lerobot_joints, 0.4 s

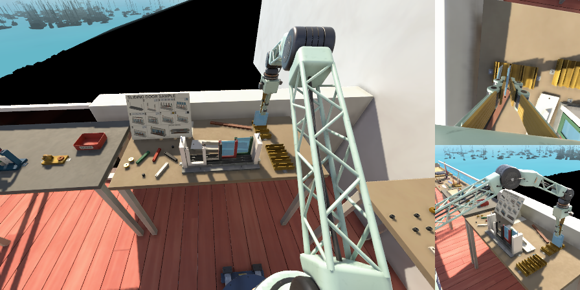R joints 10 62 53 0 65 80, 1055 -184 143, 0 0 -100, -100 -1 0, 13. Torso joints 149. Base. Camera 62 205 783, 72 -5 -69, -7 -100 0
{"j1.pos": 10.1, "j2.pos": 62.2, "j3.pos": 53.0, "j4.pos": -0.2, "j5.pos": 64.8, "j6.pos": 79.6, "grip.pos": 7, "t1.pos": 148.6, "forward.pos": 0.0, "left.pos": 0.0, "turn_left.pos": 0.0}

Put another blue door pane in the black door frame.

{"j1.pos": 10.2, "j2.pos": 62.0, "j3.pos": 54.9, "j4.pos": -0.2, "j5.pos": 62.9, "j6.pos": 79.5, "grip.pos": 7, "t1.pos": 148.6, "forward.pos": 0.0, "left.pos": 0.0, "turn_left.pos": 0.0}
